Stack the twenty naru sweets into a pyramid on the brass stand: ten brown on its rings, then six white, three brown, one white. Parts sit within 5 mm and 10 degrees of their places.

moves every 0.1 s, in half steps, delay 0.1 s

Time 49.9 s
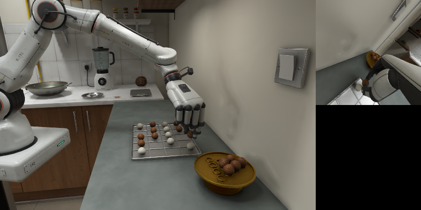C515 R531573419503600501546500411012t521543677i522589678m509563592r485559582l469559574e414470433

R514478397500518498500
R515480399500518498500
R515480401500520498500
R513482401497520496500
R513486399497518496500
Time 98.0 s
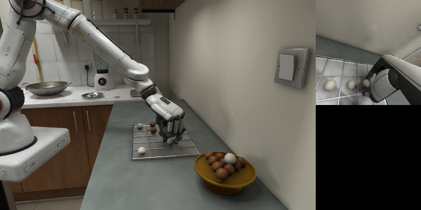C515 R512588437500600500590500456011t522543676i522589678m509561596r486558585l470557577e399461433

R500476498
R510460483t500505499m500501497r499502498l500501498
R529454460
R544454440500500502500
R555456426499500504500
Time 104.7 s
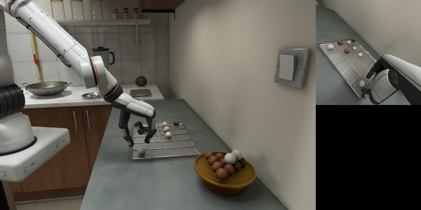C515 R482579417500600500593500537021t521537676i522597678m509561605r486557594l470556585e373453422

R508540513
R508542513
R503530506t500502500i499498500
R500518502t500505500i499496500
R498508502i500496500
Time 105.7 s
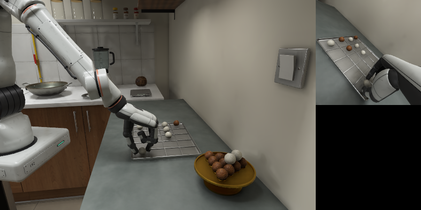C515 R484588420500600500593500537012t521543677i521591679m509561605r486557594l470556585e381454420

R500484498t501506498i501494498m500499495r500500496l500500496
R507468495m500500495r500500496l501500496
R530458482t500506499i500494499m500500495r500500496l501501496
R554454468498498500500m500500495r500500496l501501496
R573454458498498500500m500500496r500500496
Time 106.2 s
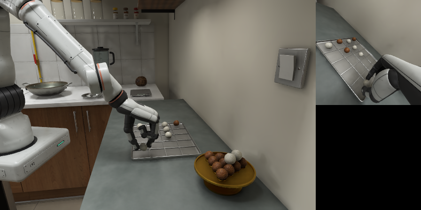C515 R489581417500600500593500537011t521543676i522589678m509562599r486557589l470556580e381454420

R580456453498498498500m500500496r500501496l500501497
R584458452497498496500m500500496r499501497l500501497
R588458452496496497500
R586462452496496497500m500501497r499502498l500501498
R588464450
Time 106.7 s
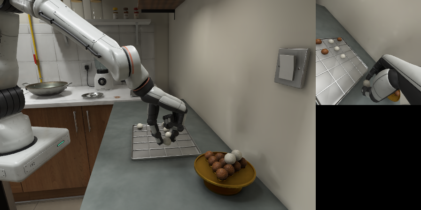C515 R512570405501600497592500540011t521543677i522589678m510562593r486557583l470558575e396460415

R588466450497498494500
R588468450497496494500r500501499
R588470450495496495500
R584476450
R571484460497498496500
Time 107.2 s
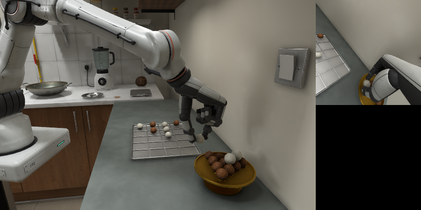C515 R536562391503600495590500543012t521543677i522589678m510563591r486560582l469559574e414472407

R553492471
R532496484497500494500
R517498490
R508500497
hold
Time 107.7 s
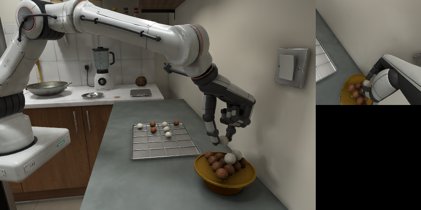C515 R547561384504600493590499543012t521543677i522589678m510563591r486560582l469559574e421479404

hold
hold
R500516498
R502532498
R502538498
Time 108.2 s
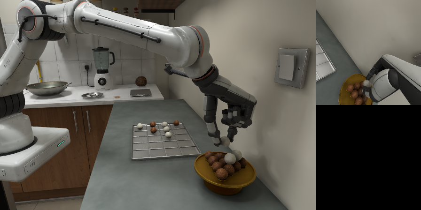C515 R548564384505600493590499543012t521543677i522589678m510563591r486560582l469559574e421480404

R502528498
R499518496
R499510496t501505499i501496499
R500504498t500502500i500499500
R498502500t500499500i500501500
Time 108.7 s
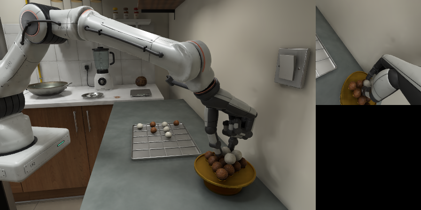C515 R548570383505600493590499543012t521543677i522590678m510563591r486560582l469559574e423481403

Rt500499500i500501500
Rt500498500i500502500
Rt500498500i499502500
Rt500496500i499504500
Rt500498500m500500503r500499503l500499502
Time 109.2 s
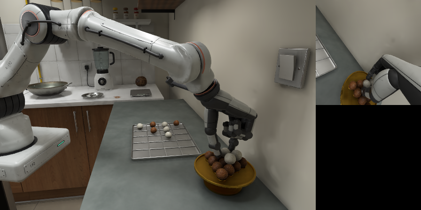C515 R548570383505600493590499543016t521540677i521593679m510563591r486560582l469559574e423481403

R498490500t500497500i500503500m500499507r500497505
R498476500m500499505r500496505l501496505
R491466511500502500500m500497506r500497505l501497505
R478466533502508500500i500500499m499498505r500500503l501498504
R464478561502518500500m499499505r500500503l501500503
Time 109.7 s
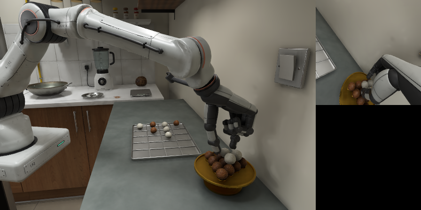C515 R548566385505600493591498542020t521537677i521597679m510560599r486555589l469555580e420478405

R452494581502526500500r500500502l501500503
R447508588504530501500m500501502r500501502
R447514590504532501500m500501502r500501502l500501502
R451516585502530502500m500501502r500501502
R454514579502526500500m500502502
